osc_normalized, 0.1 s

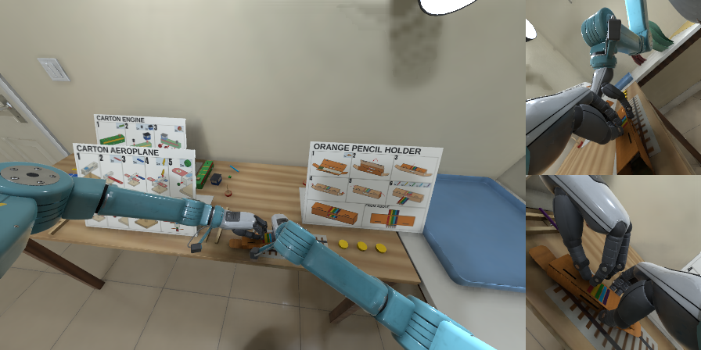R 459 -28 33, 5 0 -100, 100 8 5, 37, tips 15 23 125, 21 74 126, 4 75 126. L 451 31 57, 5 -50 -87, -7 86 -50, 0, tips 16 -40 124, 21 -55 125, 4 -56 125. Base. Head 3 41. Camera 160 4 569, 75 4 -66, 5 -100 0

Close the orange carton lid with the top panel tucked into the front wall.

[0.000, 0.000, 0.000, 0.000, 0.000, 0.000, 0.26, 0.000, 0.000, 0.000, 0.000, 0.000, 0.000, 0.000, 0.000, 0.000, 0.000, 0.000, 0.000, 0.000, 0.000, 0.000, 0.80, -0.001, 0.007, 0.002, 0.000, 0.000, 0.000, 0.000, 0.000, 0.000, 0.000, 0.000, 0.000, 0.000, 0.000]
